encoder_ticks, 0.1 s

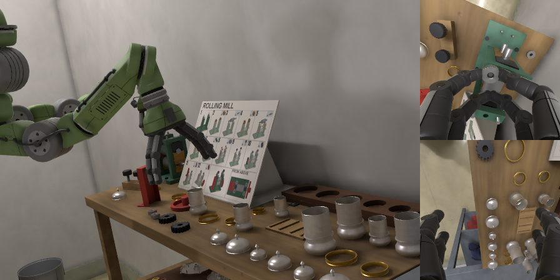R joints 45 -25 93 57 120 147 75, 381 -499 184, 14 -15 -98, 99 1 14, 126, tips 18 -74 147, 18 74 147, -18 74 147, -18 -74 147. L joints 0 27 47 45 75 -158 -89, 626 177 172, 3 -10 -99, 94 33 0, 16, tips 19 16 145, 18 -16 146, -18 -3 146, -18 6 146. Torso joints 704. Base. Camera -134 -1593 430, 47 87 -16, 85 -50 -17
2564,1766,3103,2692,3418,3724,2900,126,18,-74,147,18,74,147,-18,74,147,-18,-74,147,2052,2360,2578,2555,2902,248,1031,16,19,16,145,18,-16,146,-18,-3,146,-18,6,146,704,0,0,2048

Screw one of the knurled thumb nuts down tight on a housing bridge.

2565,1765,3103,2692,3418,3724,2900,126,18,-74,147,18,74,147,-18,74,147,-18,-74,147,2052,2364,2581,2549,2921,230,992,1,18,-16,127,19,30,113,-18,41,107,-18,-37,109,704,0,0,2048
